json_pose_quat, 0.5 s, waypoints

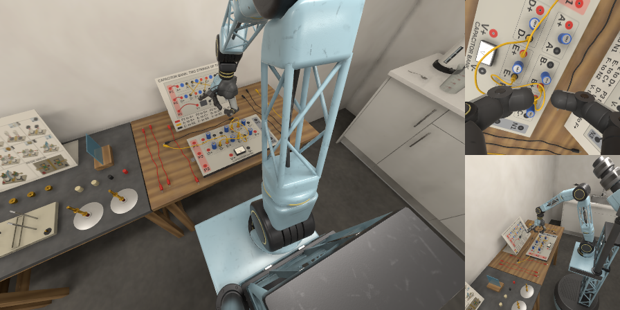R 599 -59 222, 4 11 -99, 92 38 7, 18, tips 0 -22 158, 30 125 157, 0 20 160, -30 124 158. Base. Camera 4 173 789, 51 -24 -83, -43 -90 0
{"arm": {"position": [0.599, -0.059, 0.222], "rotation": [0.014, -0.554, -0.830, -0.054], "gripper": 0.018, "thumb": [0.000, -0.022, 0.158], "index": [0.030, 0.125, 0.157], "middle": [0.000, 0.020, 0.160], "ring": [-0.030, 0.124, 0.158]}, "base": [0.000, 0.000, 0.000]}

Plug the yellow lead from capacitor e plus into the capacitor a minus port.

{"arm": {"position": [0.622, 0.017, 0.210], "rotation": [-0.004, -0.338, -0.940, -0.039], "ring": [-0.030, 0.125, 0.157]}}
